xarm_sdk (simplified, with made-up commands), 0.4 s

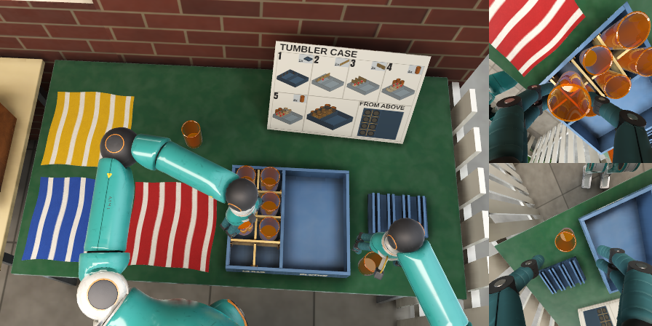R 467 -277 190, 0 0 -100, -6 100 0, 79, tips 0 -49 145, 12 47 147, -12 47 147. L 394 67 156, 0 0 -100, 94 -35 0, 46, tips 0 32 145, 12 -32 146, -12 -31 146. Base. Camera 129 -93 1461, 29 17 -94, 47 -88 -1
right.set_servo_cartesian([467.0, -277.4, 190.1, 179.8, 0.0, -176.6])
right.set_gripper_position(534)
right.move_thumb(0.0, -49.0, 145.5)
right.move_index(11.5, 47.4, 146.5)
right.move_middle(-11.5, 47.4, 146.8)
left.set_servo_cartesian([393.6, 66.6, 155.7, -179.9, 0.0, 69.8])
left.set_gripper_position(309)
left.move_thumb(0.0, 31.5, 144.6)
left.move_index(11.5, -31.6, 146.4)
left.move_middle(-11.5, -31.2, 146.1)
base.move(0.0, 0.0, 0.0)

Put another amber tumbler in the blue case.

right.set_servo_cartesian([467.1, -277.4, 190.1, 179.8, 0.0, -176.6])
right.set_gripper_position(536)
right.move_thumb(0.0, -48.7, 145.4)
right.move_index(11.5, 47.7, 146.5)
right.move_middle(-11.5, 47.8, 146.8)
left.set_servo_cartesian([392.9, 66.4, 147.8, -179.9, 0.0, 69.8])
left.set_gripper_position(209)
left.move_thumb(0.0, 16.0, 140.7)
left.move_index(11.5, -19.5, 143.2)
left.move_middle(-11.5, -18.1, 143.2)
base.move(0.0, -0.1, 0.0)
